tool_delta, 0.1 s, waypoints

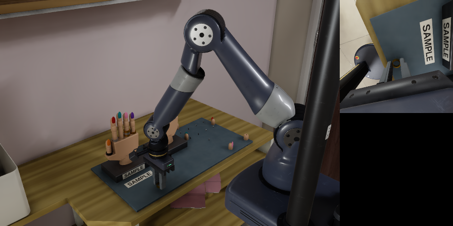R -56 707 866, 0 100 0, -65 0 76, 23. Base. Camera 745, -1 45 89, 100 3 0

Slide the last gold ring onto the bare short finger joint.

R481508469500499500477 B500500500
